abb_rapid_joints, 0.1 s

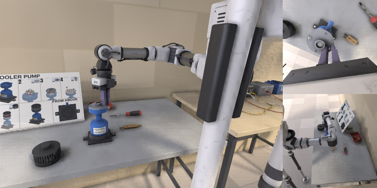R joints 14 95 -88 111 -85 91 -124, 585 310 181, 0 0 -100, 66 -75 0, 12. Torso joints 687. Base. Camera -93 407 441, 88 -36 -31, -36 -93 4
MoveAbsJ [13.6,94.7,-87.7,110.8,-84.5,90.8,-123.9], vmax, fine, tool0;
g_MoveTo 12.1;
Set_torso [686.6];
Set_base [0.0,0.0,0.0];

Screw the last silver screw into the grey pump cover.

MoveAbsJ [13.5,94.0,-87.2,110.8,-85.2,91.6,-154.1], vmax, fine, tool0;
Set_base [-0.1,0.0,0.0];
